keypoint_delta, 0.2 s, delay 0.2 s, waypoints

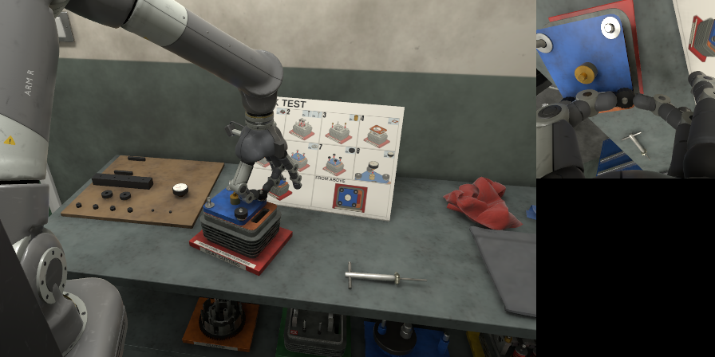R -18 494 749, 0 100 0, 69 0 72, 21, tips 0 -24 158, 30 97 176, 0 20 160, -30 97 175. Base. Camera 622, 0 52 86, 100 0 0

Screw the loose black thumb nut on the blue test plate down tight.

R500500500503501503497501496t500498500i500498501m500501501r500500500 B500500500
